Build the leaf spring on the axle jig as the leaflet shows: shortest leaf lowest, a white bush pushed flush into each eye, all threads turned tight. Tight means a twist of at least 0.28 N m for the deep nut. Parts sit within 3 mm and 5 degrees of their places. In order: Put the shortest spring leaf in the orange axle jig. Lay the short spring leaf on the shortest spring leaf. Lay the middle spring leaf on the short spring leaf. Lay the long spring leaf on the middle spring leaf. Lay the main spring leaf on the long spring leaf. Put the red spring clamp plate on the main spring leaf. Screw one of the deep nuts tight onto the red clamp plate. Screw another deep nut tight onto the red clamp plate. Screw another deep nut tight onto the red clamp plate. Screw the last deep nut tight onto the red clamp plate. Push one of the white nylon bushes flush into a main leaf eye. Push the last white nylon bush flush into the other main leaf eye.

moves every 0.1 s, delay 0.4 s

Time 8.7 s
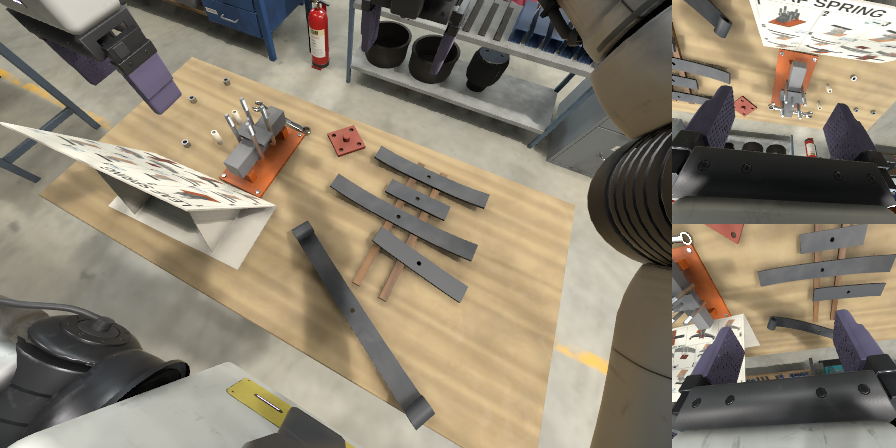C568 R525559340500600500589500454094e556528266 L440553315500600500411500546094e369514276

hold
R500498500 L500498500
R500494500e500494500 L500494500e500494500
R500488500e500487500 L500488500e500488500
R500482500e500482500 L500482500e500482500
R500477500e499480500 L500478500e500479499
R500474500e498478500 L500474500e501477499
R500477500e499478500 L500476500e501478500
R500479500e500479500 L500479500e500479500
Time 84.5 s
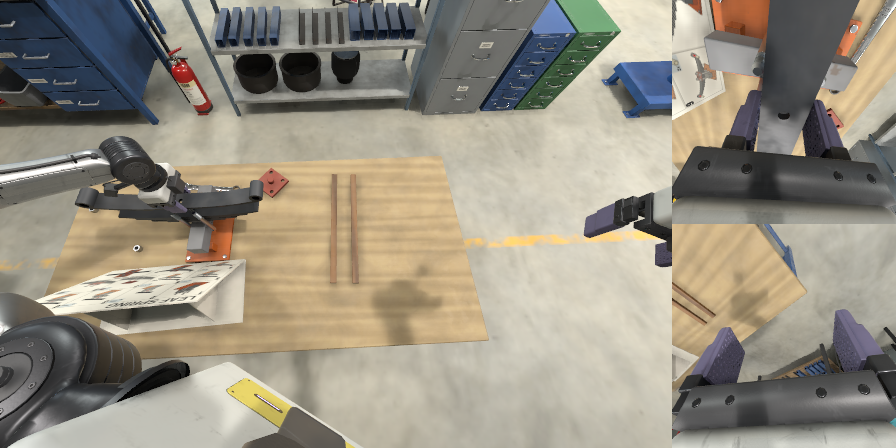C568 R617593280500600500589500454094e629544199 L395649326500600500495500600045e348565270

L499509501
L499507501
L499504501
L500500501500500500500
hold
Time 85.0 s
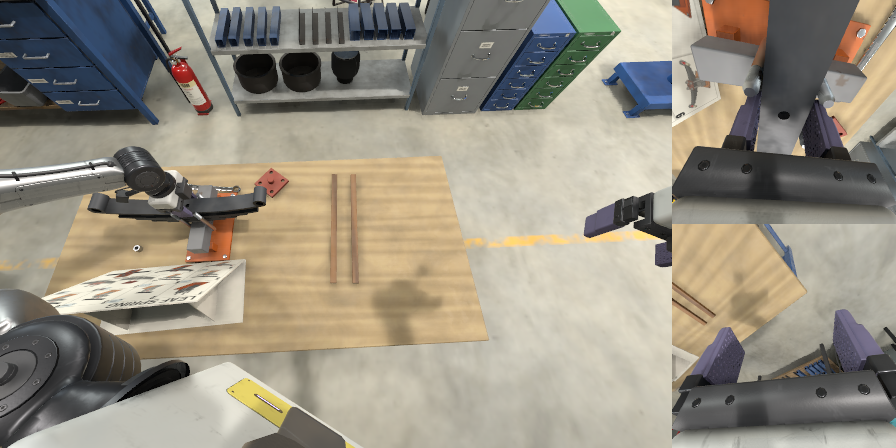C568 R617593280500600500589500454094e629544199 L395657326500600500495500600045e349567274

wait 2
L499495502
L498496502
L498498501
L499499501
hold
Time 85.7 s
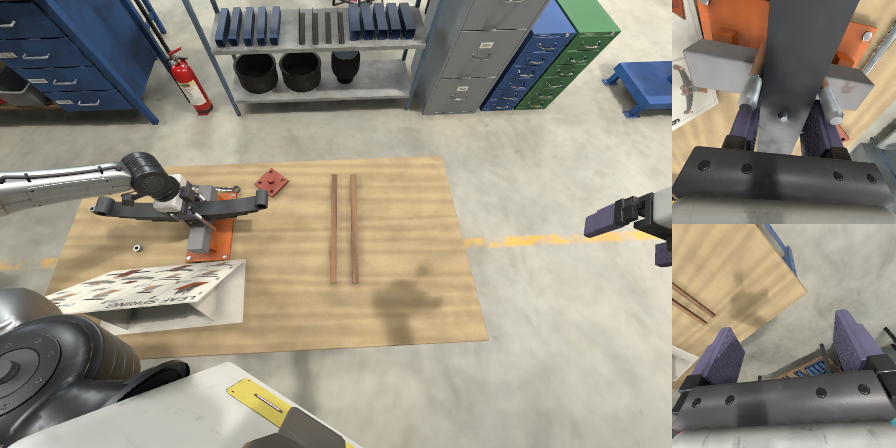C568 R617593280500600500589500454094e629544199 L395661326500600500495500600045e350568276

hold
L500495501
hold
hold
hold
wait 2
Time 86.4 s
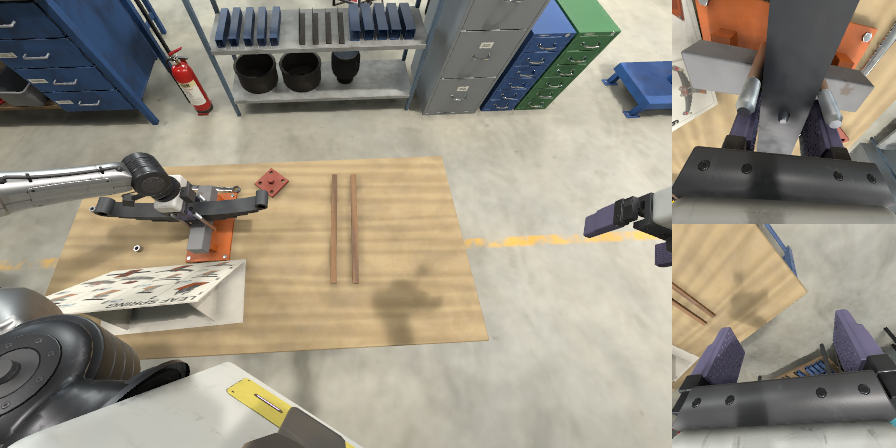C568 R617593280500600500589500454094e629544199 L395661326500600500495500600045e350568276

hold
hold
L499494501500500500510
L499499501
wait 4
L500501499
L500495500
L500485500
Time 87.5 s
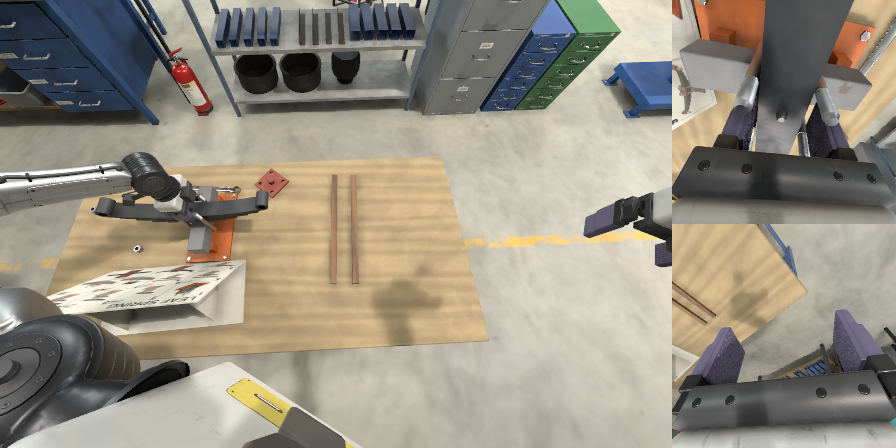C568 R617594280500600500589500454094e629544199 L395661327501600500495500600055e350568276

L499471500
L500459500
L507456505500504500500
L518462513500509500500
L529475523500513500500
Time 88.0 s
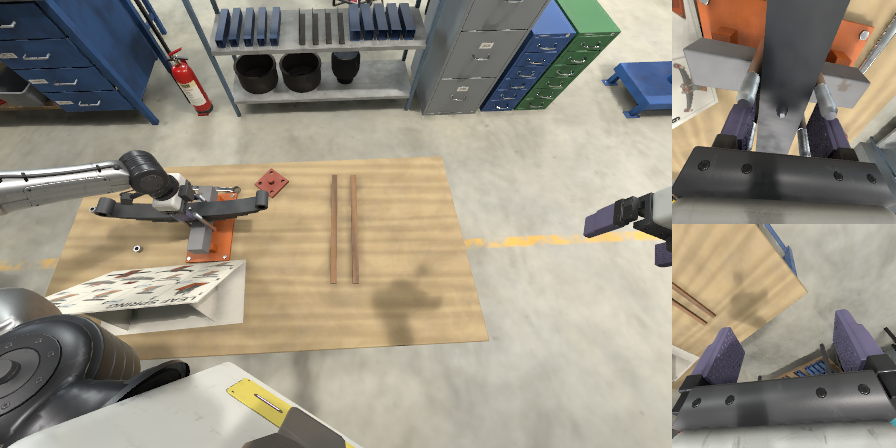C568 R617594280500600500589500454094e629544199 L395659327501600500495500600055e350567275

L537491529499514500500
L542501532499513500500
L543504533500513500500
L542506533501513500500
L540508533501513500500
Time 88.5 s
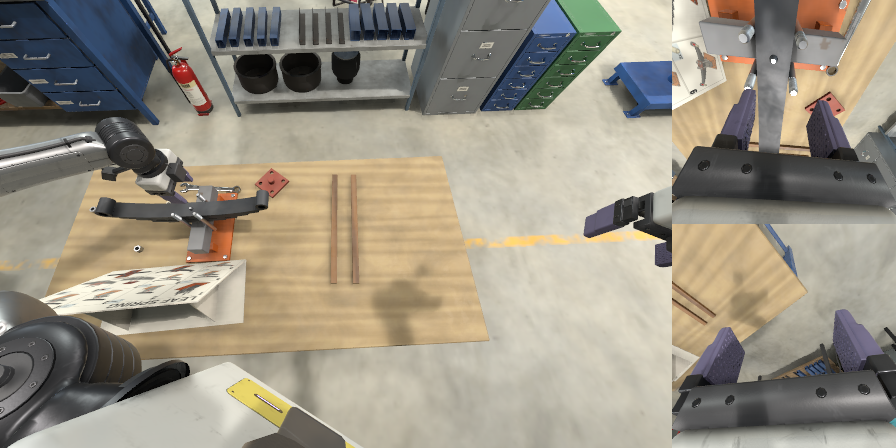C568 R617594280500600500589500454094e629544199 L401639332500600501506499600055e349566274

L537514533500513500500e534512538
L533522533500514500500
L529528533501514500500
L526533531501513500500
L522537528500513500500
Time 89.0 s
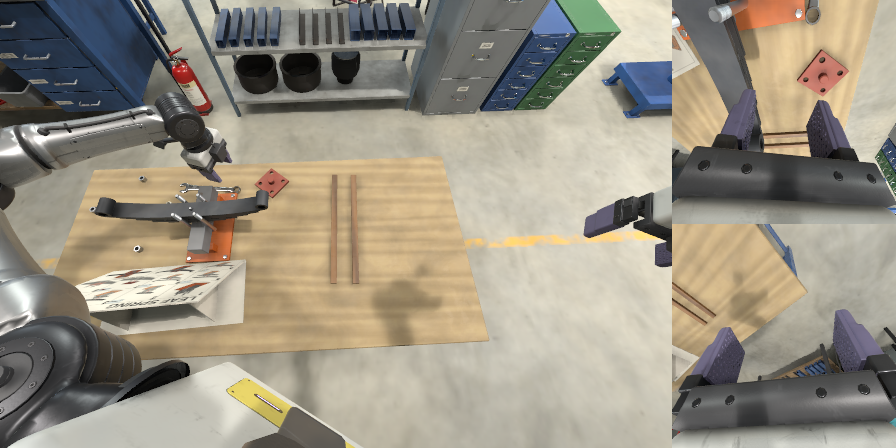C568 R617593280500600500589500454094e629544199 L425642351500600500532500595055e367575301

L518542523500513500500
L511546514501510500500
L504548505501506500500e521519508
L499542501501503500500e515517504
L499531500
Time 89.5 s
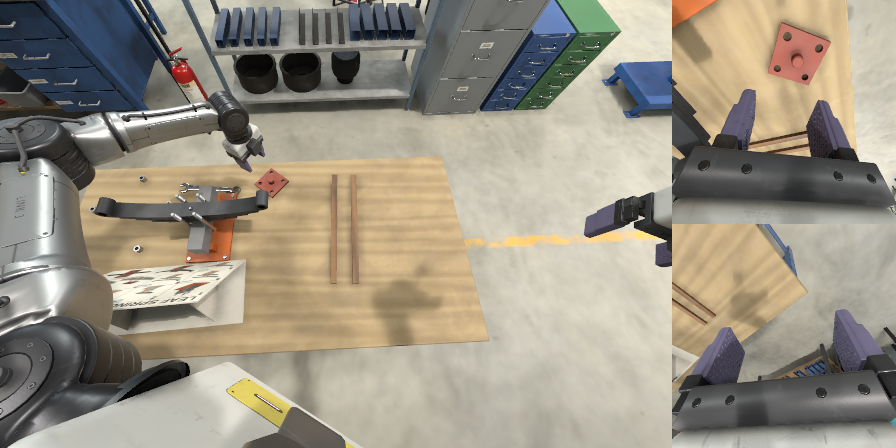C568 R617593280500600500589500454094e629544199 L438657366500600499553500585055e383582312

L499518500
L499507500
hold
L500500500
hold
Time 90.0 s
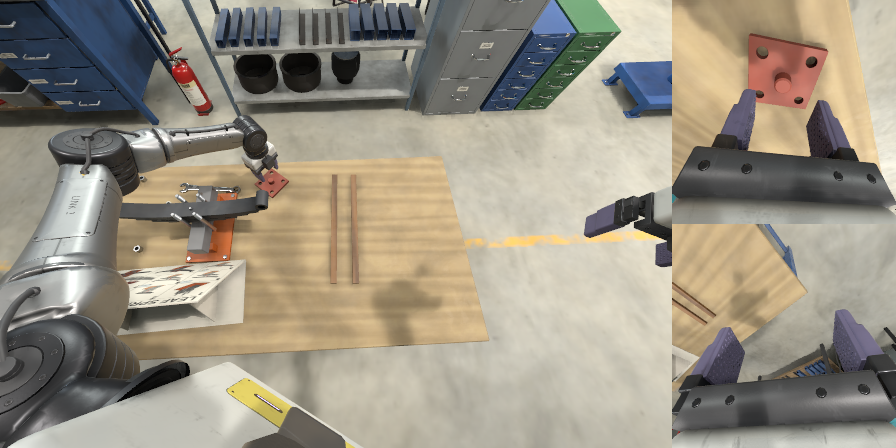C568 R617593280500600500589500454094e629544199 L441678370500600500562500579055e394593316

hold
hold
L500500499
hold
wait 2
L501512500500501501479
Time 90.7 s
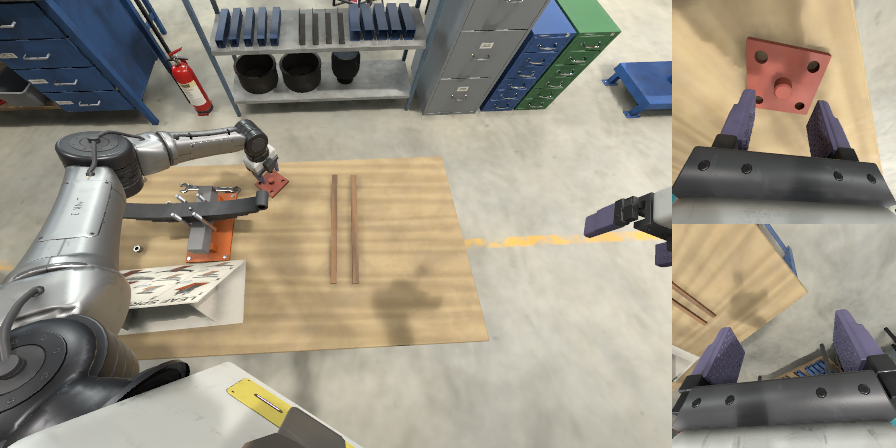C568 R617593280500600500589500454094e629544199 L441680369500600500561500579055e394594316

L501523499
L501523499
L500516500
L499512501
L499511500
L500507500
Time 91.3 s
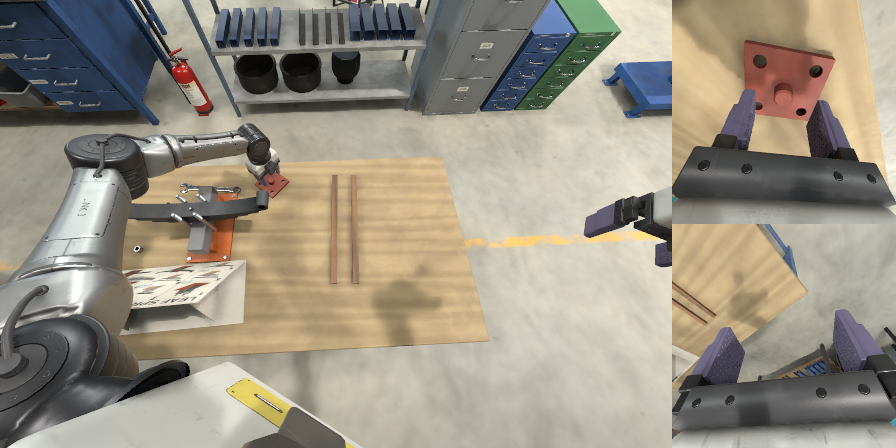C568 R617593280500600500589500454094e629544199 L442686369499600500562500578055e397597316

L500503500
hold
L500500500
L500500499499500500466
hold
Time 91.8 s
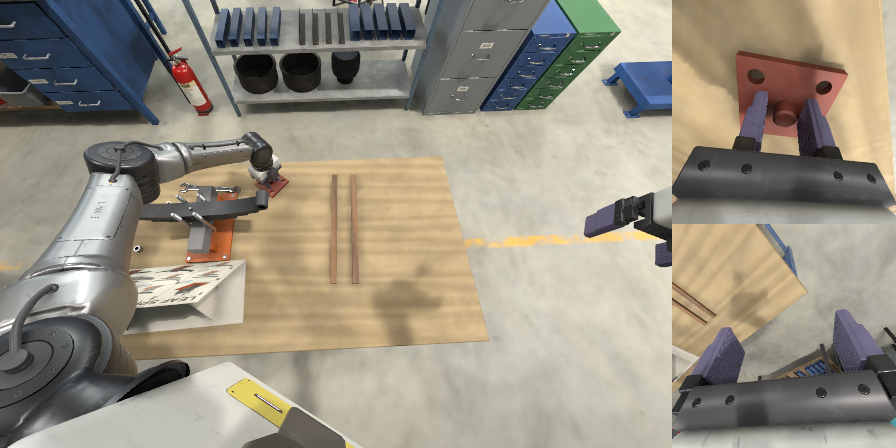C568 R617593280500600500589500454094e629544199 L441692369500600500562500578034e399600316

hold
hold
hold
hold
L500498500
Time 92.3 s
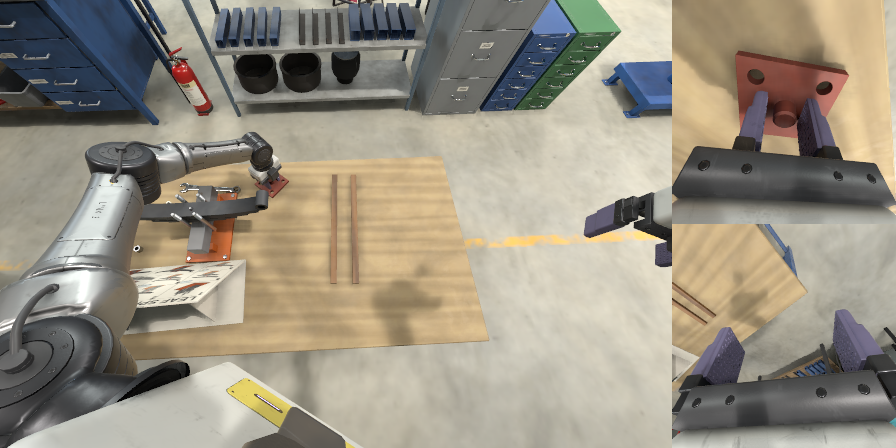C568 R617593280500600500589500454094e629544199 L441692369500600499562501578034e399600316

L500489500
L500476501
L499461502
L496450499501499500500e477472498
L488449492500494500500e471469494
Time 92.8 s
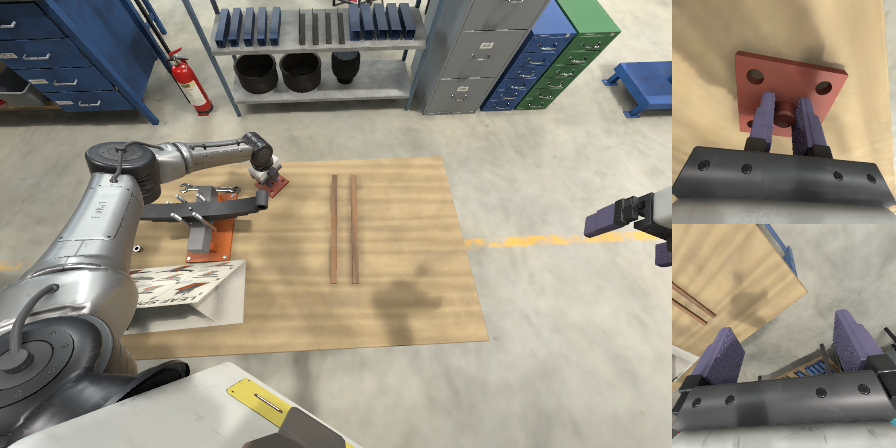C568 R617593280500600500589500454094e629544199 L441692369499600499562501578022e398599316

L480453485500489500500
L473459479500487500500
L470462476500486500500
L469463475500485500500
L469463475500485500500
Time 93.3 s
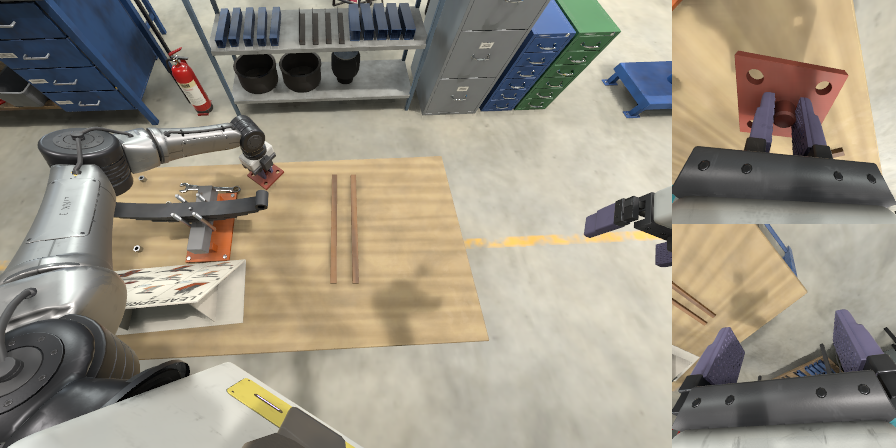C568 R617593280500600500589500454094e629544199 L439673367499600500559500581022e389589315

L469463475500485500500
L468464475499485500500
L467468472499485499500
L466474469500485499500
L464485465500485500500
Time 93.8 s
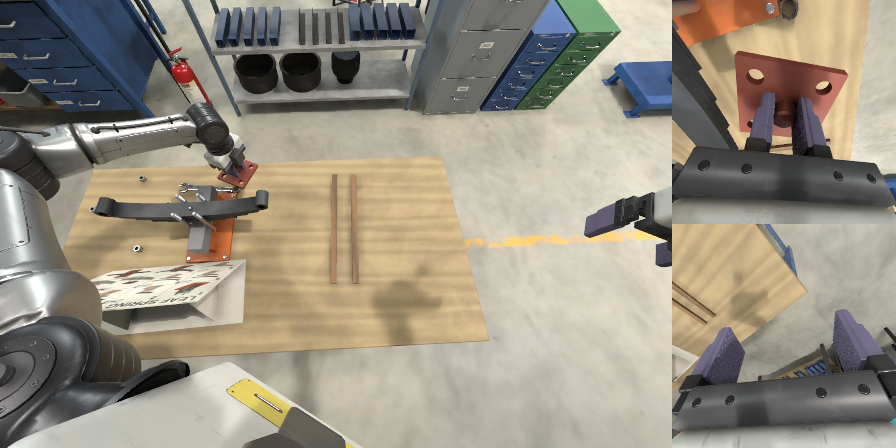C568 R617593280500600500589500454094e629544199 L424653355499600500537500593022e369578302

L465494463500486500500
L468501465500487500500
L473507470500489500500e485491467
L482513481
L492515492
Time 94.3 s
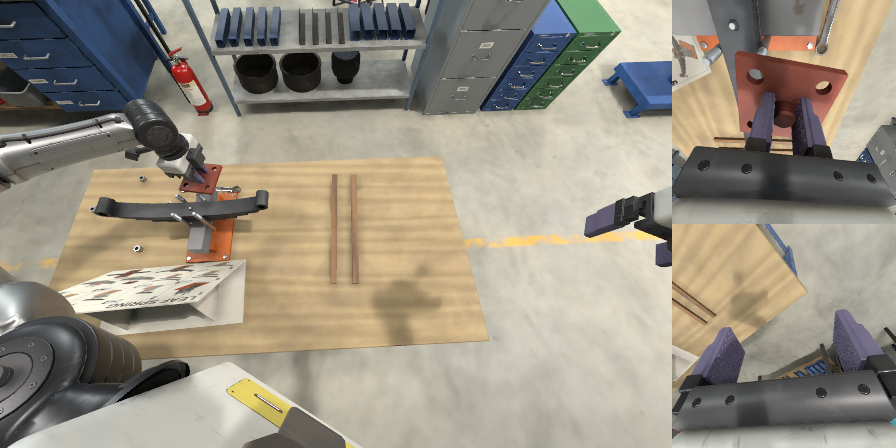C568 R617593280500600500589500454094e629544199 L405639337500600500508500600022e351567278

L498509499
hold
hold
L500498500
hold
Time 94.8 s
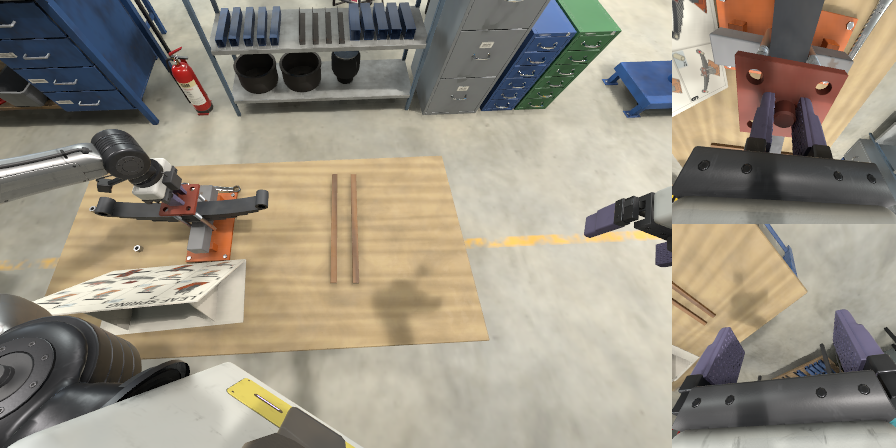C568 R617593280500600500589500454094e629544199 L395646326500600500496500600022e347564270

L500502500
L499508501
L499512501499499500500
L500513500
L500512500500499500500
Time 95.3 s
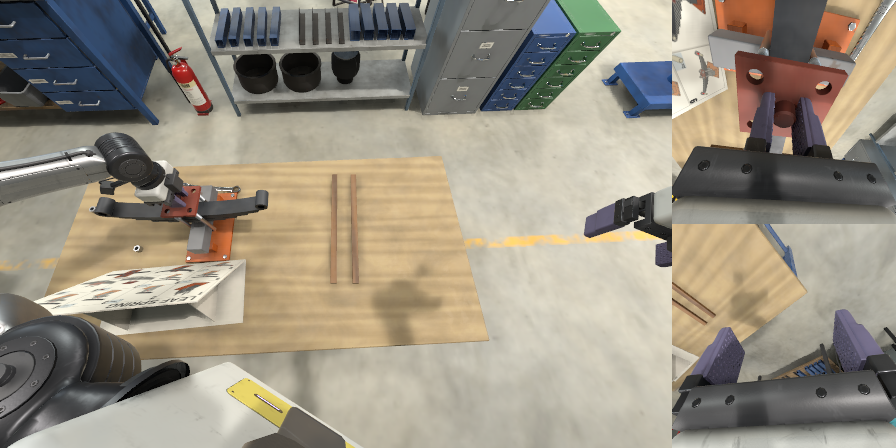C568 R617593280500600500589500454094e629544199 L395646326500600500496500600022e347564270

L499511500500498500500
L500510501500498500500
L500509500
L500506500
hold
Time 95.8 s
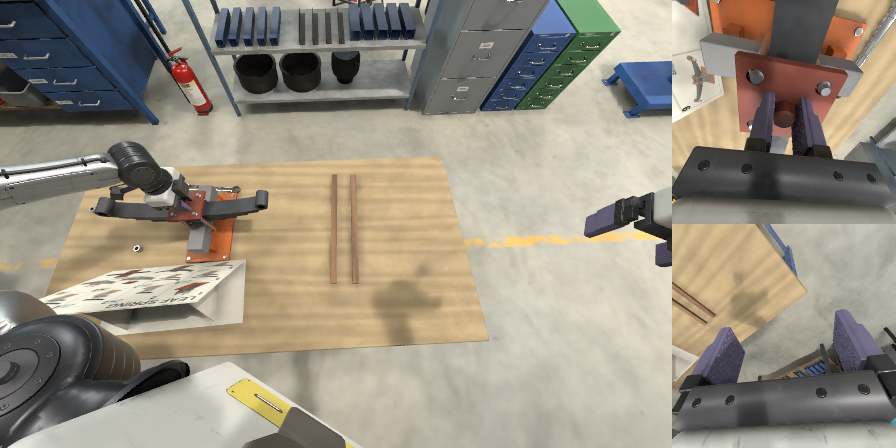C568 R617593280500600500589500454094e629544199 L395653326500600499494501600022e349566273

hold
L500498500
hold
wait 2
L500500500500500500510
L500500500500500500508
